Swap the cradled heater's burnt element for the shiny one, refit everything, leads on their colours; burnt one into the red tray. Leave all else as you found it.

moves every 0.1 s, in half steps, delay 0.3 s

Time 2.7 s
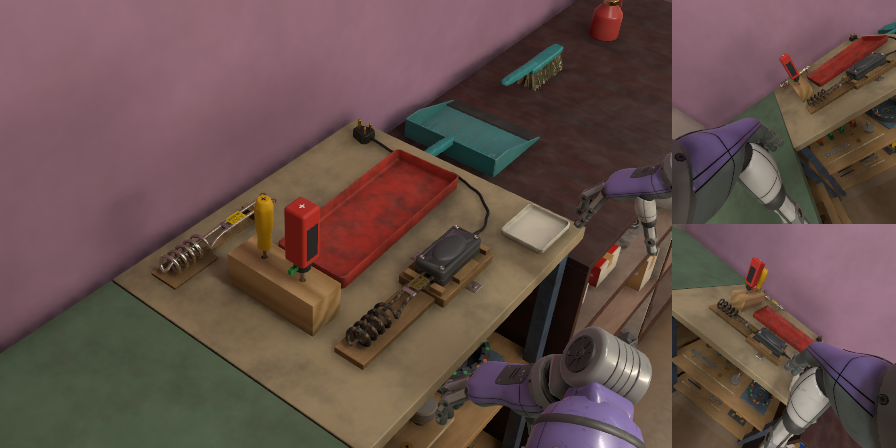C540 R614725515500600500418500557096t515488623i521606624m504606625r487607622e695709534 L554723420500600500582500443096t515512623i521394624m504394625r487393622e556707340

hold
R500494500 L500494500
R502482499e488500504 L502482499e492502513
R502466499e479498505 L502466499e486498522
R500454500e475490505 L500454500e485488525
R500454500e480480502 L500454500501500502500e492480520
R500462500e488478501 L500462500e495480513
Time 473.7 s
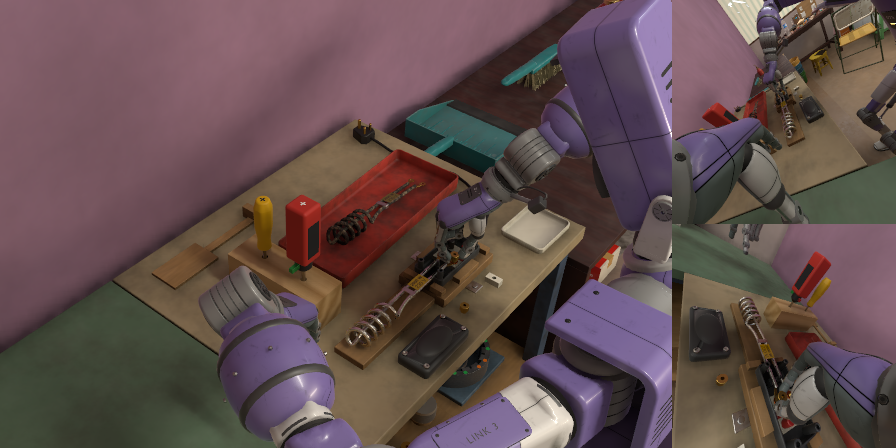C540 R557756537500600500400500497003t513535624i516561624m507545562r490543556e644678568 L491736457500600500451500413066t515508624i516398625m506457574r490460566e514698376

hold
Rt504509497
hold
R500500500
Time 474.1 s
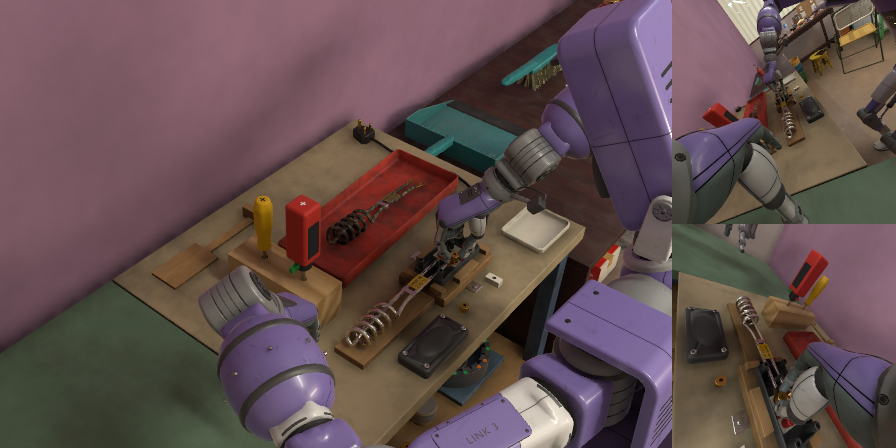C540 R557756537500600500400500498003t513535624i516561624m507545562r490543556e644678568 L491736457500600501451500413066t515508624i516398625m506457574r490460566e514698376

hold
hold
hold
hold
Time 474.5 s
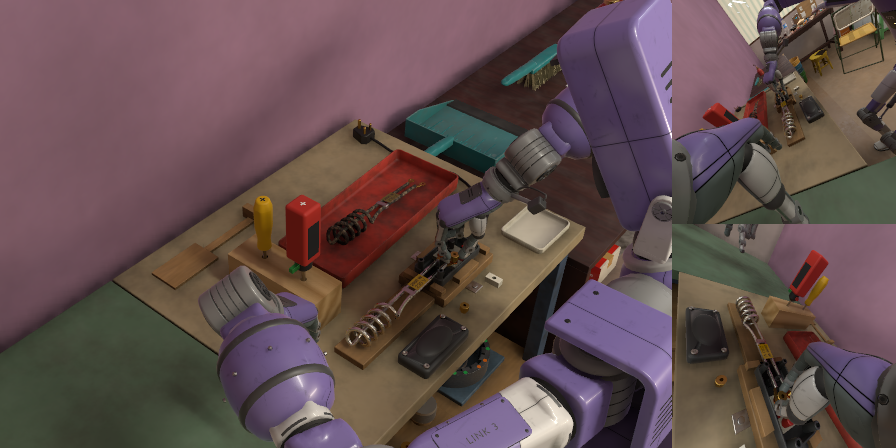C540 R557756537500600500400500498002t514536623i515561624m507545562r490543556e644679568 L491736457500600501451500413066t515508624i516398625m506457574r490460566e514698376

R497502499500484500500t502505499i501497499e504504502
R496502501500468500500t499500500i500499500e504506502
R497502502500456500500t500499500i500501500
R497500502500446500500i500502500e501518504
R497500502500442500500e505550511
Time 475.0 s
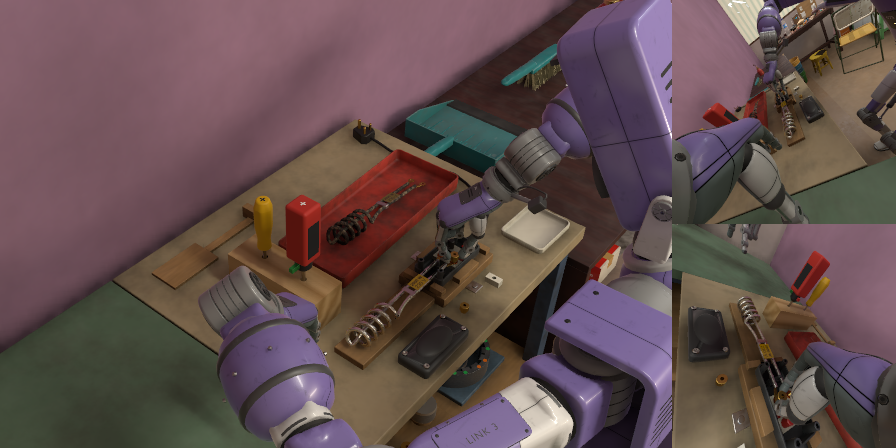C540 R557756537500600500400500493003t514536623i516561624m507545562r490543556e645679568 L491736457500600501451500413066t515508624i516398625m506457574r490460566e514698376

R498500501500434500500i500501500e500576514
R501500502500422500500i500498500e482580510
R501500502498412501500i500498500
R500500500498404501500
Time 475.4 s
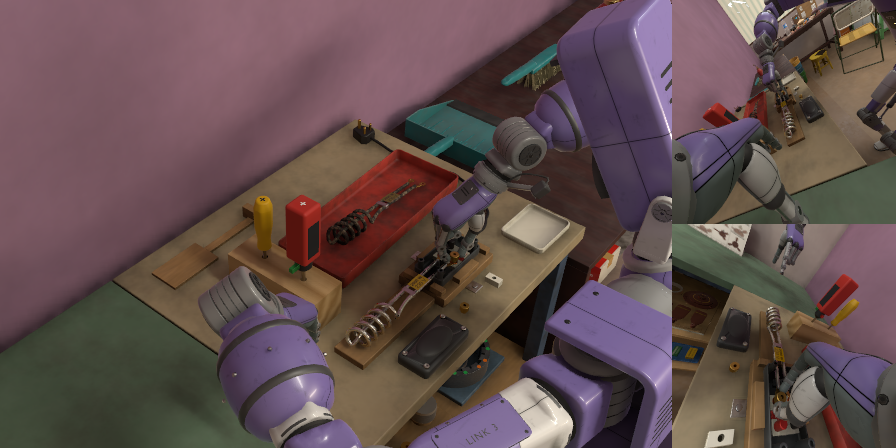C540 R557756538500600500410500457007t514532624i516563624m507545562r490543556e645684569 L491736457500600501451500413066t515508624i516398625m506457574r490460566e514698376

R500500500501400502500
R500500500501400502500e412512488
R500502500500400500500i500498500
R500502500500400500500e408500476
